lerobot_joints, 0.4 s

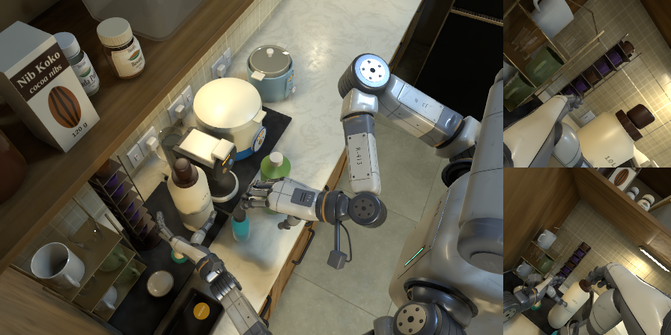R joints 108 5 -99 128 38 -102 114, 393 84 376, 49 8 -87, 85 14 50, 81, tips 15 -1 124, 21 94 126, 4 95 126, -12 95 122, -27 94 107. L joints 36 32 -60 65 67 23 75, 613 106 203, 52 -86 0, -86 -52 -1, 96, tips 16 24 116, 21 -118 117, 4 -118 118, -12 -119 114, -28 -116 94. Torso joints 751. Camera 237 386 1087, 28 -46 -84, -87 -49 -2
{"right_j1.pos": 107.9, "right_j2.pos": 4.8, "right_j3.pos": -99.0, "right_j4.pos": 127.8, "right_j5.pos": 38.5, "right_j6.pos": -101.6, "right_j7.pos": 113.9, "right_grip.pos": 84, "right_thumb_x.pos": 15.1, "right_thumb_y.pos": -1.2, "right_thumb_z.pos": 124.2, "right_index_x.pos": 20.6, "right_index_y.pos": 94.1, "right_index_z.pos": 125.8, "right_middle_x.pos": 4.3, "right_middle_y.pos": 94.8, "right_middle_z.pos": 125.6, "right_ring_x.pos": -12.3, "right_ring_y.pos": 95.4, "right_ring_z.pos": 121.8, "right_little_x.pos": -27.4, "right_little_y.pos": 94.2, "right_little_z.pos": 107.4, "left_j1.pos": 35.6, "left_j2.pos": 32.5, "left_j3.pos": -60.2, "left_j4.pos": 64.8, "left_j5.pos": 66.8, "left_j6.pos": 22.9, "left_j7.pos": 74.8, "left_grip.pos": 100, "left_thumb_x.pos": 15.5, "left_thumb_y.pos": 24.3, "left_thumb_z.pos": 115.8, "left_index_x.pos": 21.0, "left_index_y.pos": -117.5, "left_index_z.pos": 116.7, "left_middle_x.pos": 4.1, "left_middle_y.pos": -118.1, "left_middle_z.pos": 118.1, "left_ring_x.pos": -12.3, "left_ring_y.pos": -118.5, "left_ring_z.pos": 114.4, "left_little_x.pos": -28.1, "left_little_y.pos": -115.5, "left_little_z.pos": 93.7, "t1.pos": 750.8}

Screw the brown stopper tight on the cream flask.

{"right_j1.pos": 107.9, "right_j2.pos": 4.8, "right_j3.pos": -99.0, "right_j4.pos": 127.7, "right_j5.pos": 38.5, "right_j6.pos": -101.6, "right_j7.pos": 113.9, "right_grip.pos": 84, "right_thumb_x.pos": 15.2, "right_thumb_y.pos": -1.7, "right_thumb_z.pos": 124.3, "right_index_x.pos": 21.1, "right_index_y.pos": 94.6, "right_index_z.pos": 125.8, "right_middle_x.pos": 4.4, "right_middle_y.pos": 95.3, "right_middle_z.pos": 125.6, "right_ring_x.pos": -12.4, "right_ring_y.pos": 95.6, "right_ring_z.pos": 121.8, "right_little_x.pos": -27.6, "right_little_y.pos": 95.5, "right_little_z.pos": 107.2, "left_j1.pos": 32.1, "left_j2.pos": 39.4, "left_j3.pos": -55.3, "left_j4.pos": 74.9, "left_j5.pos": 70.3, "left_j6.pos": 19.1, "left_j7.pos": 71.3, "left_grip.pos": 100, "left_thumb_x.pos": 15.5, "left_thumb_y.pos": 24.3, "left_thumb_z.pos": 115.7, "left_index_x.pos": 21.2, "left_index_y.pos": -117.9, "left_index_z.pos": 116.5, "left_middle_x.pos": 4.2, "left_middle_y.pos": -118.1, "left_middle_z.pos": 118.2, "left_ring_x.pos": -12.5, "left_ring_y.pos": -118.9, "left_ring_z.pos": 114.5, "left_little_x.pos": -28.1, "left_little_y.pos": -116.0, "left_little_z.pos": 93.4, "t1.pos": 750.9}
